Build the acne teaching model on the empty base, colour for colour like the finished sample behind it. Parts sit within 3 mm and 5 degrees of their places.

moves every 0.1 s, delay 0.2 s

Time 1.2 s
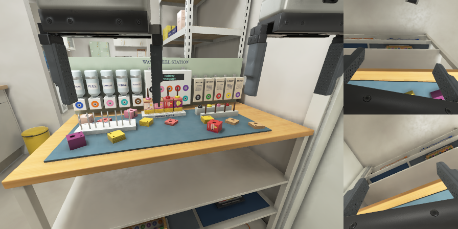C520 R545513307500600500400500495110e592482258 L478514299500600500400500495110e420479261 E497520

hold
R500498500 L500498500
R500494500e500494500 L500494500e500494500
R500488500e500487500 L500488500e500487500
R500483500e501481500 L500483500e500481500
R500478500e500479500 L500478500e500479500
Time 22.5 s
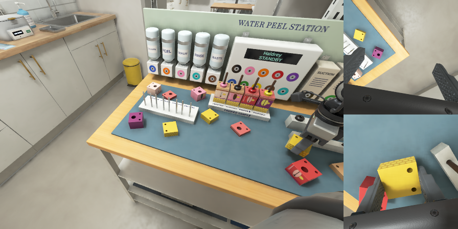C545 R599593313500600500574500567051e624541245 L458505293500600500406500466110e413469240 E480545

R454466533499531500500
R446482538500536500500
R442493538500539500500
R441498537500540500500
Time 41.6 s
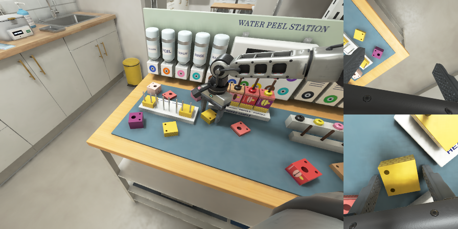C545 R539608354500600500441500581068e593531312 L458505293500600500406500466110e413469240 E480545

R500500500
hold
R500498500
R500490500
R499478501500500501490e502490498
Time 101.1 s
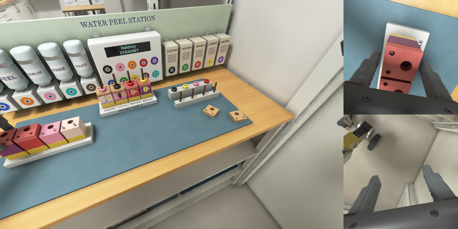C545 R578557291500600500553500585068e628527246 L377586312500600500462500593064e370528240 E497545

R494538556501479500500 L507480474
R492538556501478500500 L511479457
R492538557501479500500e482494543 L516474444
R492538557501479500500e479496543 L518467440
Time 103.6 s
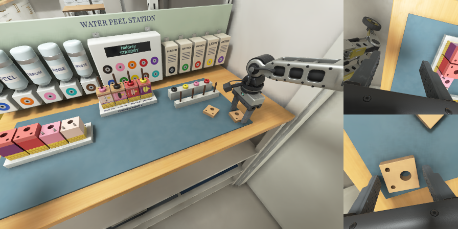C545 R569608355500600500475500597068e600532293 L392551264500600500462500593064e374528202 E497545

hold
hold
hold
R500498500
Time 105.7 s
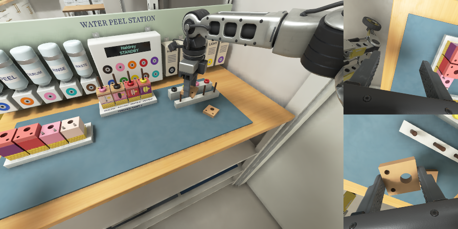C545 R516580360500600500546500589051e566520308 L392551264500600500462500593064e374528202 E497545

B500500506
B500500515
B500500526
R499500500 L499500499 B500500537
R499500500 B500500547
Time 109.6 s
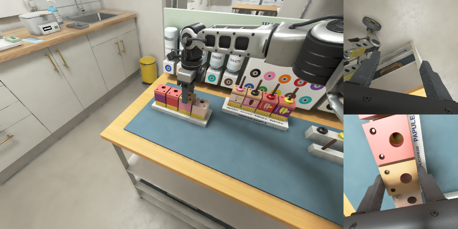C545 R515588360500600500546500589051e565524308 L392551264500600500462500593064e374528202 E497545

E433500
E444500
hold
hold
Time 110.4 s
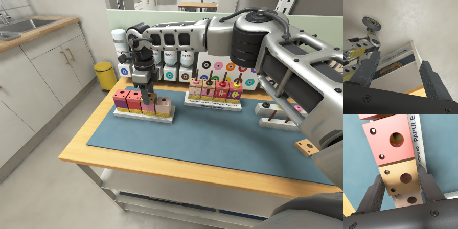C545 R477588359500600500519500598051e539524324 L386551232500600500437500578064e387528167 E480545

R500500500500500500513
hold
R500498500
R500490500
R502481500
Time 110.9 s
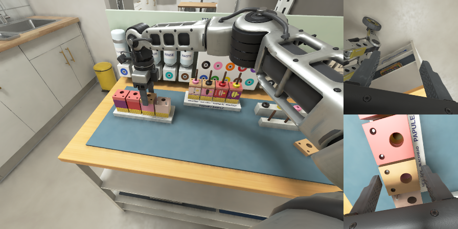C545 R477587359500600500519500598064e539524324 L386551232500600500437500578064e387528167 E480545

R512479500500502500500
R525482500500505500500
R543490500500509500500
R557497500500512500504
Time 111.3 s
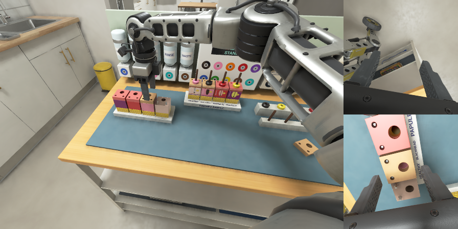C545 R482580359500600500522500598064e545519324 L387551232500600500437500578064e387528167 E480545

R566500498499514500500
R568500496499514500500
R567500494500514500500
R567501492500514499500e556499478
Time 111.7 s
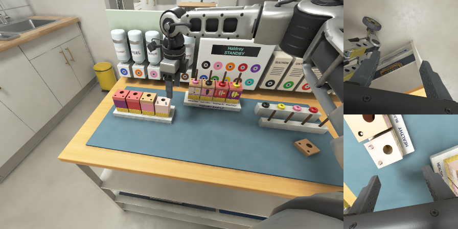C545 R505579358500600500538500592068e564518323 L386551232500600500437500578064e387528167 E480545

R566500489500514499500
R565500487499514500500
R565500485499514500500
R564500483500514500500
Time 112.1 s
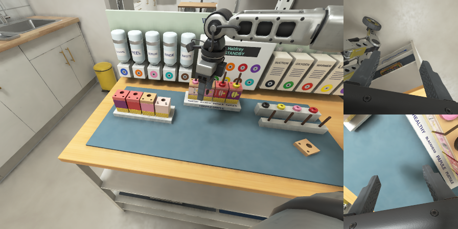C545 R533579354500600501556499583068e588519313 L386551232500600500437500578064e387528167 E480545

R563500480500514499500
R563500479499514499500
R562501477499514500500
R561502475500514500500
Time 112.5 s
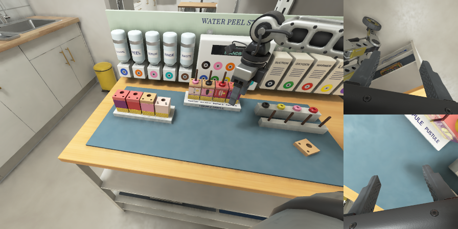C545 R563579345500600500574500567068e612526292 L386551232500600500437500578064e387528167 E480545

R560509472500514500500
R559518470499514499500e517525448
R556528470499514499500e512525449
R552534470500513500500e507522450
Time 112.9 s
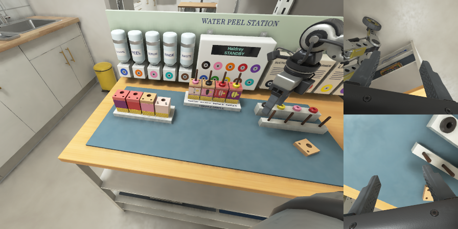C545 R589583334500600500586500551068e622535270 L386551232500600500437500578064e387528167 E480545

R550537469500512500500e503517453
R546536470500511499500e500513458
R535528476500508499500e499507469
R523518484500506499500e498506482
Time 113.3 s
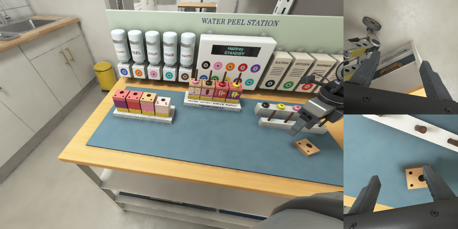C545 R610598321500600500594500534068e624543250 L386551232500600500437500578064e387528167 E480545

R511508492e499502491
R503503498500501500500e500499497
Re500500501
hold
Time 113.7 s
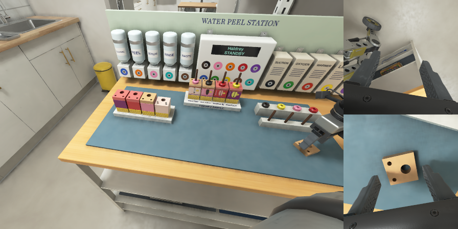C545 R616603316500600500596500529068e623545244 L386551232500600500437500578064e387528167 E480545

hold
R500505501
R500511503
R500515502
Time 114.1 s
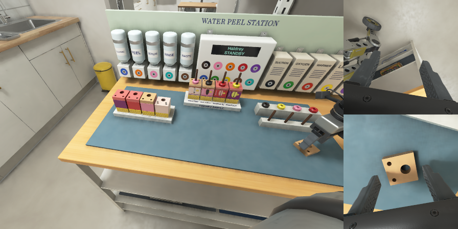C545 R616603316500600500596500529068e623545245 L386551232500600500437500578064e387528167 E480545

R500515501
R500509500
R500503500500500500475
hold
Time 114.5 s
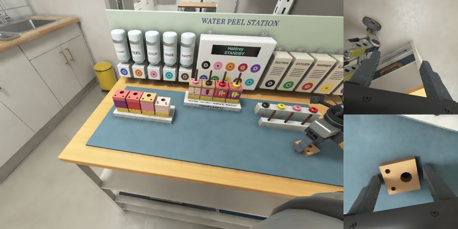C545 R616609317500600500596500529068e624544246 L386551232500600500437500578064e387528167 E480545

hold
hold
R500498500
R498489502500499500500
R494477505500498500500e500501503
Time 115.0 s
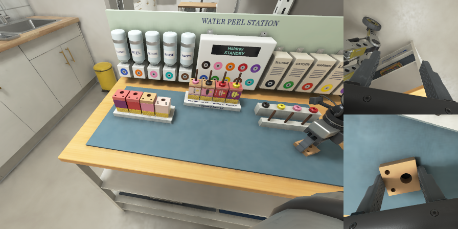C545 R616609317500600500596500529051e624544246 L386551232500600500437500578064e387528167 E480545

R483463513500495500500e501497514
R471453522500492500500e501493529
R460452529499489500500
R454456533500487500500
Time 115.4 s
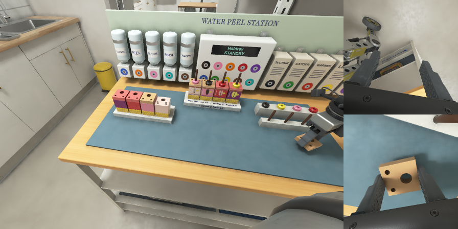C545 R611597321500600500594500534051e624543252 L386551232500600500437500578064e387528167 E480545

R448465534500486500500
R444475533500485501500
R441487532500484501500
R439495530500484500500
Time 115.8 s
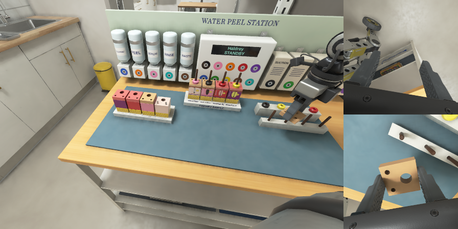C545 R591580335500600500586500551051e621534273 L386551232500600500437500578064e387528167 E480545

R437500527500484500500
R436501525501484500500e467479548
R435500521501484501500e463479544
R434499519501484501500e458482542
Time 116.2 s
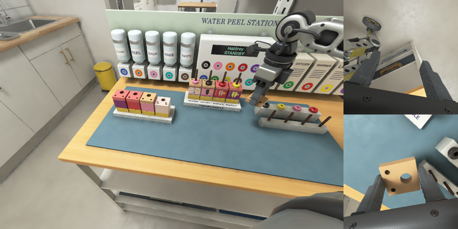C545 R565578347500600499571500570051e610525295 L386551232500600500437500578064e387528167 E480545

R433500516500484501500e455489539
R433500513500483500500e451492536
R432500509501483500500e448492531
R430499506501484501500
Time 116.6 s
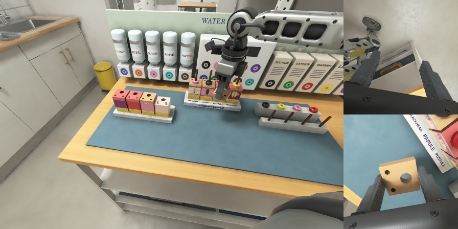C545 R537578355500600499553500585051e590519312 L386551232500600500437500578064e387528167 E480545

R430500503500484501500
R431501501500484500500
R441503499501487500500
R455506498501490501500
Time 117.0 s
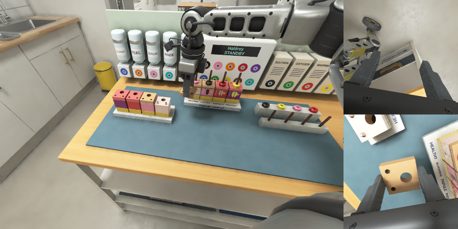C545 R507578357500600499531501595051e566517322 L386551232500600500437500578064e387528167 E480545

R475511498500494501500
R490513500
R498509500
R500503500
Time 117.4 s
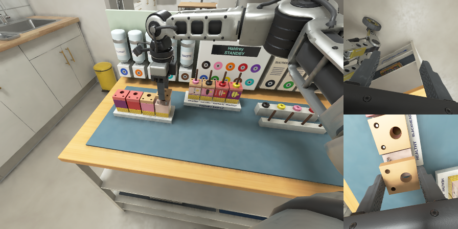C545 R491581356500600500518500598051e555520324 L387551232500600500437500578064e387528167 E480545

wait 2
R500500500
R499501500
R499504500
R500506500
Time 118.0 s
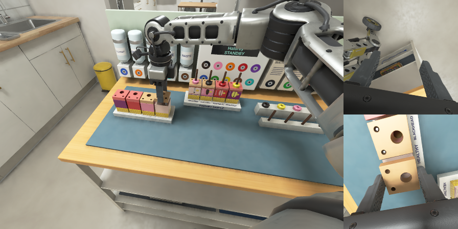C545 R491583356500600500519500598051e555520324 L386551232500600500437500578064e387528167 E480545

R501508500
R500508500
R500506500
hold
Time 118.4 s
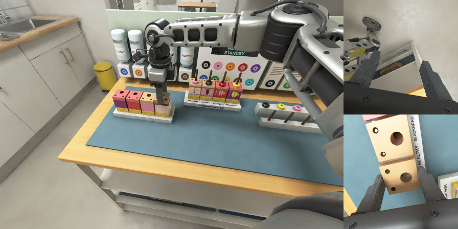C545 R491586356500600500519500598051e555522324 L386551232500600500437500578064e387528167 E480545

hold
R500500500500500500513
R500498500
R500489500
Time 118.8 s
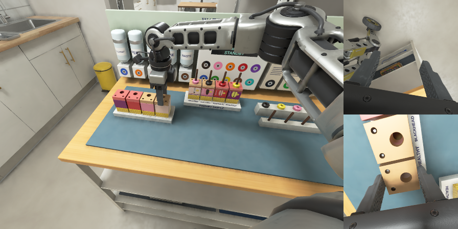C545 R491587356500600500519500598054e555522324 L386551232500600500437500578064e387528167 E480545

R503481500
R514480500
R528484500
R545491501e539493493
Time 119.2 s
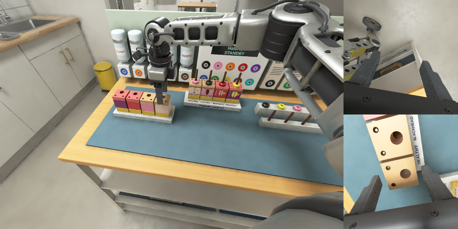C545 R492582356500600500519500598064e557519324 L387551232500600500437500578064e387528167 E480545

R558497501500500500478e550496488
R565500500
R567501500
R566501500
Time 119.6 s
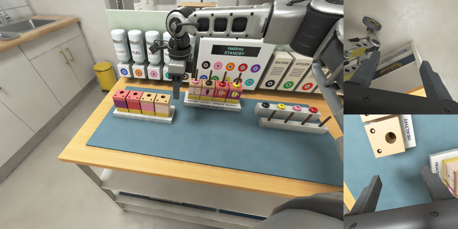C545 R512578357500600500519500598047e577518319 L386551232500600500437500578064e387528167 E480545

R566500500
R566500500
R567500500
R567500500
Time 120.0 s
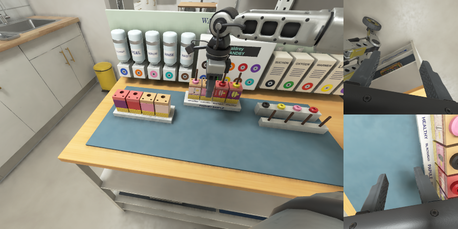C545 R540578356499600500518500598042e597521308 L386551232500600500437500578064e387528167 E480545

R566500500
R566500500
R566500500
R567500501
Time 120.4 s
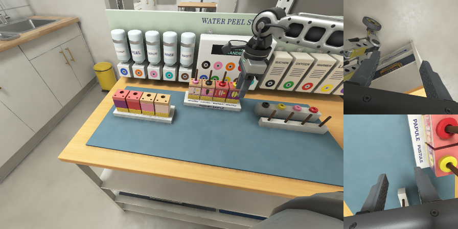C545 R568578356499600500518500598042e610526295 L386551232500600500437500578064e387528167 E480545

R566501501
R566506500500499499500
R565514500
R562524500
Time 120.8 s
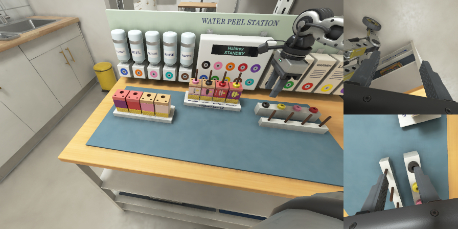C545 R597579356499600500518500598042e616529286 L386551232500600500437500578064e387528167 E480545

R557530500
R543526500
R527518501
R511509502
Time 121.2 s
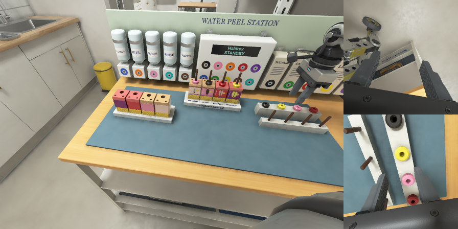C545 R622589356500600500518500598042e617531284 L386551232500600500437500578064e387528167 E480545

R503503501
hold
hold
R499508500
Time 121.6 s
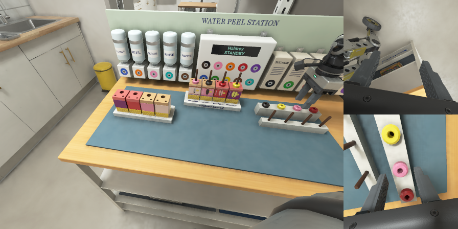C545 R627592356500600500518500598042e616531285 L386551232500600500437500578064e387528167 E480545

R499515500
R500517500
R500513500
R500507500
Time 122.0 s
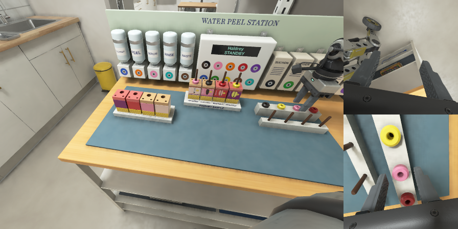C545 R627597356500600500518500598042e616531286 L386551232500600500437500578064e387528167 E480545

R500502500500500500477
hold
hold
hold
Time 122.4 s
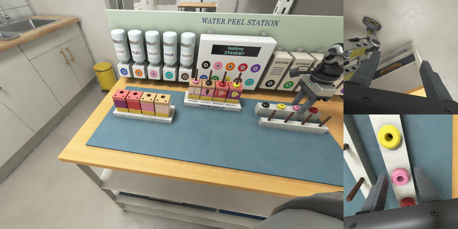C545 R627599356500600500518500598027e616532286 L386551232500600500437500578064e387528167 E480545

R500498500
R500489500
R499478500500500500490
R497463500
R493452500
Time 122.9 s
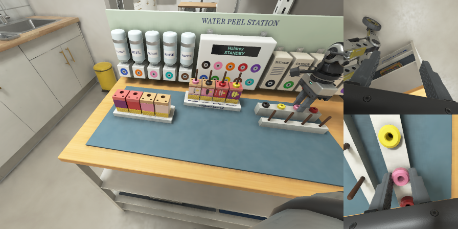C545 R627597356500600500518500598027e616531286 L386551232500600500437500578064e387528167 E480545

R479448500
R463452500
R448465501
R438479502
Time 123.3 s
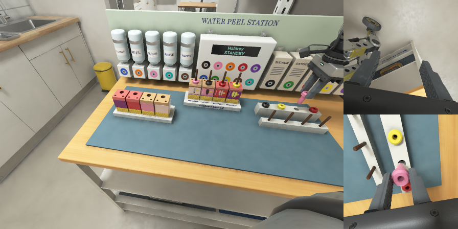C545 R621576356500600500518500598027e616529285 L386551232500600500437500578064e387528167 E480545

R433491501
R432498501
R433501500e487491518
R433501501
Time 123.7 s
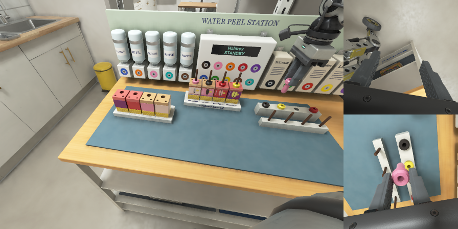C545 R598568357501600500518500598027e615528288 L386551232500600500437500578064e387528167 E480545

R433499501
R432501501
R433500501
R433500501
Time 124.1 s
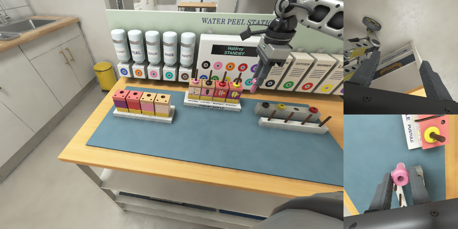C545 R566568357501600500518500598027e605524300 L386551232500600500437500578064e387528167 E480545

R433500501501499501500
R433500501e460491527
R433500501e455492526
R433499501e450492524
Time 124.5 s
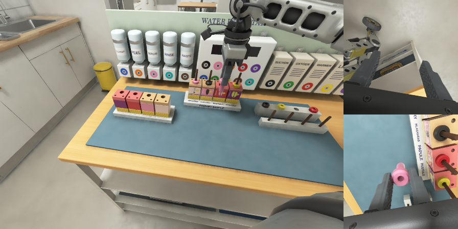C545 R541568358501600500517500599027e594522310 L386551232500600500437500578064e387528167 E480545

R433500501
R434500501
R442503500
R453505500
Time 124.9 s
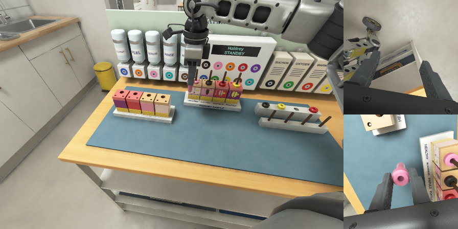C545 R512568358500600500517500599027e573518320 L386551232500600500437500578064e387528167 E480545

R470508501
R485510501
R496508500
hold
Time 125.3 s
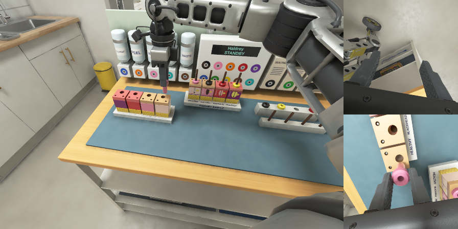C545 R492571358500600500517500599027e555520324 L387551232500600500437500578064e387528167 E480545

hold
hold
R501503501500500501500
R501506500
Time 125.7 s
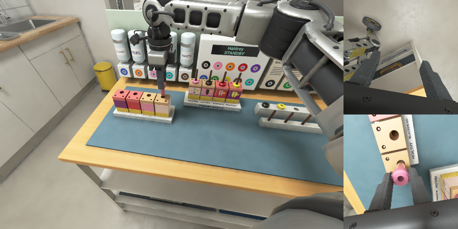C545 R491572358500600500517500599027e555520324 L386551232500600500437500578064e387528167 E480545

R501508500500500501500
R500509500
R500510500
R500511500
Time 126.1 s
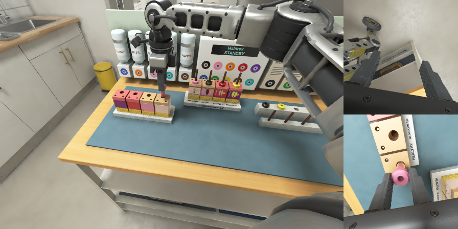C545 R491575358498600500517500599027e556522324 L386551232500600500437500578064e387528167 E480545

R500513500
R500515500
R500516500
R500514500
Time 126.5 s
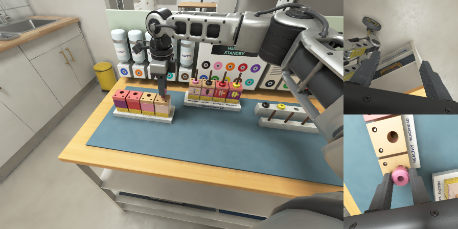C545 R491580358499600500517500599027e556523324 L386551232500600500437500578064e387528167 E480545

R500509500
hold
hold
R500500500500500500513
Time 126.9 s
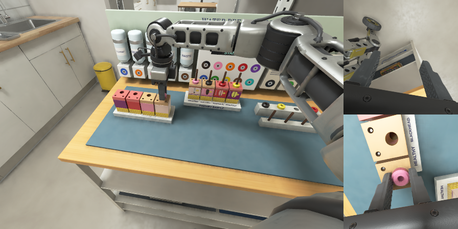C545 R491584358498600501517500599027e556526325 L386551232500600500437500578064e387528167 E480545

R500498500
R500490500500500499500
R503480500
R512478500500500499500
R525483500
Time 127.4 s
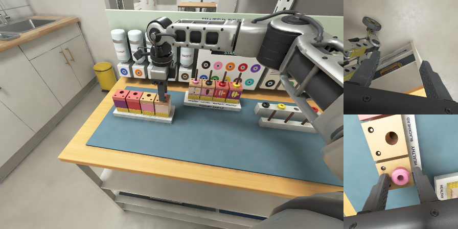C545 R491582358499600500517500599040e556524324 L386551232500600500437500578064e387528167 E480545

R542491499
R557497498499500500503e550498489
R565499498e556500483
R567500498e554501479
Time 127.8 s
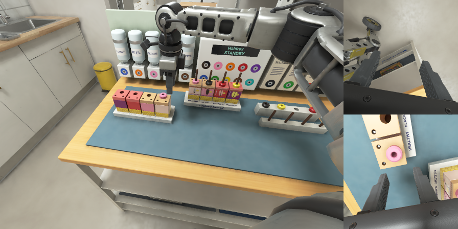C545 R505576358500600501517499599040e571522322 L387551232500600500437500578064e387528167 E480545

R567500498
R567500498
R567500498
R567500499
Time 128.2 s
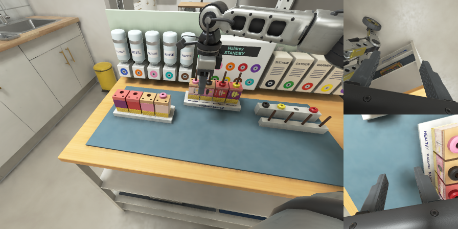C545 R529576357500600500517500599043e588522314 L386551232500600500437500578064e387528167 E480545

R567500498
R567500498
R567500498
R567500499
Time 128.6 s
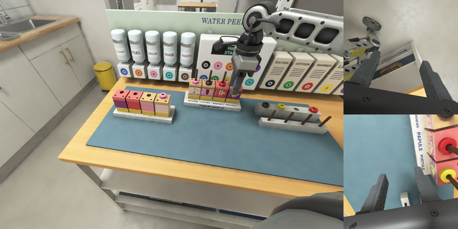C545 R562576356500600500517500599043e608527298 L386551232500600500437500578064e387528167 E480545

R568501498
R567501498
R567501498
R567502499500499499500
